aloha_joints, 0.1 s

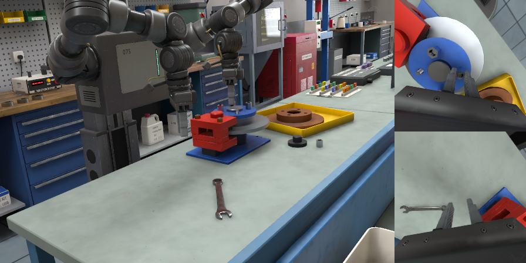R joints 117 23 -111 118 -70 18 130, 460 -160 142, -1 0 -100, -79 61 0, 32. L joints 122 27 -109 134 -68 17 -135, 393 181 152, 0 0 -100, -50 87 0, 19. Torso joints 710. Base. Camera 1210 -950 459, -63 72 -29, 76 64 -7
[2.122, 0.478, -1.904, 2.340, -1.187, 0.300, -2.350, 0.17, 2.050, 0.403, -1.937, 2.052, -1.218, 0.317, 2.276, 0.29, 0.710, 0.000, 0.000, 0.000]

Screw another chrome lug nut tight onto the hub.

[2.121, 0.478, -1.903, 2.342, -1.186, 0.300, -2.365, 0.09, 2.050, 0.403, -1.937, 2.053, -1.218, 0.317, 2.276, 0.29, 0.710, 0.000, 0.000, 0.000]
